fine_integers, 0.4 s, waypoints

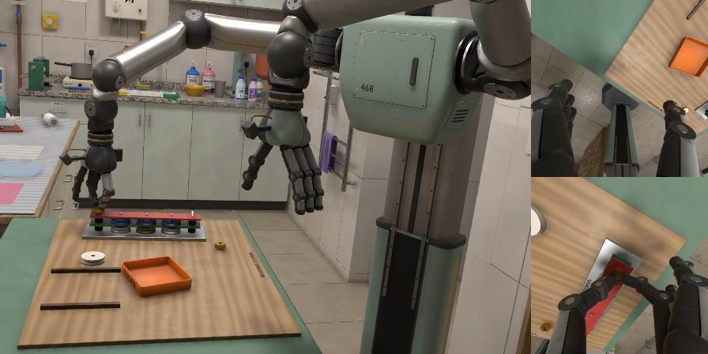R 561 -509 90, 0 -1 -100, -2 -100 1, 9, tips 0 -15 143, 23 77 145, 0 12 145, -23 78 145. L 542 63 263, 0 0 -100, 0 -100 0, 126, tips 0 76 145, 23 -74 147, 0 -74 147, -23 -74 147. Base. Camera 1247 708 527, -70 -67 -24, -71 70 9
56093,-50883,8962,31291,-274,25,873,0,-1474,14268,2303,7735,14498,0,1170,14455,-2303,7808,14468,54180,6285,26257,-31391,5,31,12610,0,7574,14486,2303,-7408,14653,0,-7408,14653,-2303,-7408,14653,0,0,0

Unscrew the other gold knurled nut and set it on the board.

56066,-50621,8470,31297,-1653,62,2692,0,-2564,14465,2303,9728,13326,0,2341,14650,-2303,9703,13334,54125,6300,26273,-31403,5,17,12610,0,7575,14485,2303,-7409,14652,0,-7409,14652,-2303,-7409,14653,-4,-4,-4
